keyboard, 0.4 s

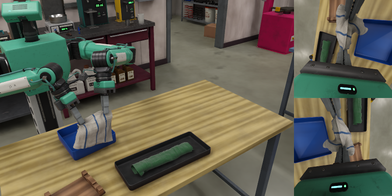R -281 532 814, 39 91 -12, 57 -34 -75, 2. L -193 531 881, 1 91 -41, -57 34 75, 2. Base. Camera 736, -2 48 88, 100 4 0

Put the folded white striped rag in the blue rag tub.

R> d14 f26 s18 k3 l3 x2 L> d14 f26 s18 k3 l3 x2
